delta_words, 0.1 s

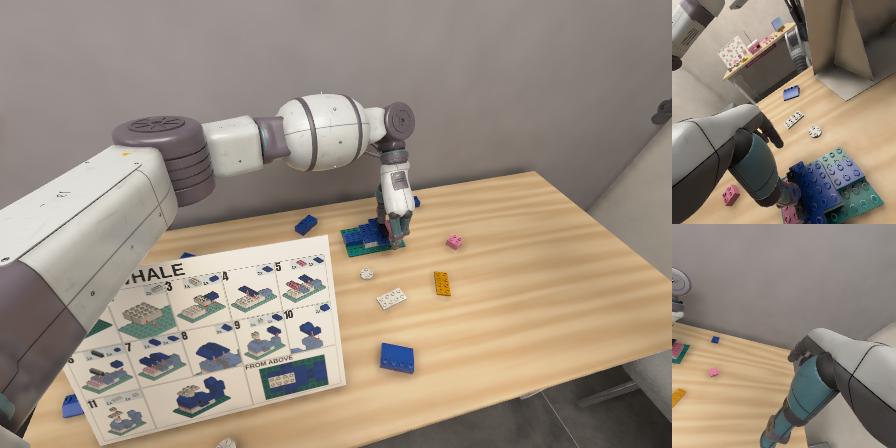R 485 191 344, 0 100 0, 19 0 98, 85, tips 21 -14 152, 22 129 153, 9 55 93. L 133 520 477, 1 100 1, -26 0 97, 45, tips 21 -13 153, 21 -103 155, 9 -54 93. Base. Head 11 46. Camera 595, 0 72 69, 100 0 0

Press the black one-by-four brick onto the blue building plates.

R right 0 close 1t500500500i500500500m500500500 L up 4 away 1 tipaway 0 close 1t502500500i500500500m500500499 B500500500 E499500
